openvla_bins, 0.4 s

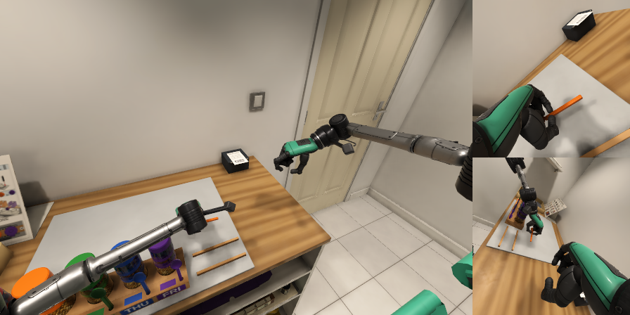R 169 52 636, -26 82 51, -96 -21 -16, 15, tips 17 26 106, 17 68 108, 7 44 75, -10 41 66, -21 39 60. L -137 231 635, -6 79 61, 35 58 -73, 0, tips 17 -35 106, 19 -55 108, 6 -44 71, -10 -41 63, -21 -40 57. Base. Head -23 31. Camera 596, 1 -84 -54

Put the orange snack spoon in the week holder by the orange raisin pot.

128 128 128 128 128 128 41 128 128 128 128 128 128 128 128 128 128 128 128 128 128 128 130 106 114 160 149 169 1 128 128 128 128 128 128 128 128 128 128 128 128 128 128 128 128 128 128 128 128
